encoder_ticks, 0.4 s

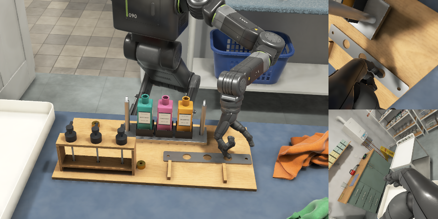R joints 118 49 -67 118 -128 94 -25, 498 -186 536, 83 53 -18, 50 -85 -17, 96, tips 15 -12 123, 21 106 124, 4 106 125, -13 107 122, -28 104 102. L joints 57 68 -52 85 66 -81 -71, 479 536 55, 13 70 -70, -25 71 66, 47, tips 15 -4 123, 15 -89 124, 6 -44 74, -10 -40 66, -22 -39 60. Torso joints 293. Base. Camera 1506 694 933, -75 -31 -59, -40 92 3
3388,2608,1290,3386,595,3112,1762,96,15,-12,123,21,106,124,4,106,125,-13,107,122,-28,104,102,2696,2817,1459,3012,2801,1125,1240,47,15,-4,123,15,-89,124,6,-44,74,-10,-40,66,-22,-39,60,293,0,0,2048

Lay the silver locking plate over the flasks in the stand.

3388,2607,1289,3386,594,3113,1762,96,15,-12,123,21,106,124,4,106,125,-13,107,122,-28,104,102,2672,2854,1468,2989,2828,1159,1191,47,15,-4,123,15,-89,124,6,-44,74,-10,-40,67,-21,-39,60,293,0,0,2048
